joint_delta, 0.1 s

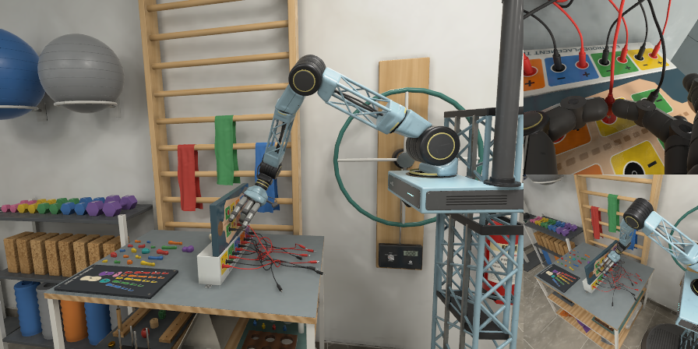R joints -4 55 -34 107 -84 -55 -1, 772 -136 981, 45 38 -81, -2 91 42, 4, tips 0 -16 158, 30 94 177, 0 11 161, -30 94 177. Torso joints 664. Camera 542 1211 1394, 10 -98 -15, -99 -10 -4

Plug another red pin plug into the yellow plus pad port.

R498503499491492501514496t500509494i500500500m500485491r500499500
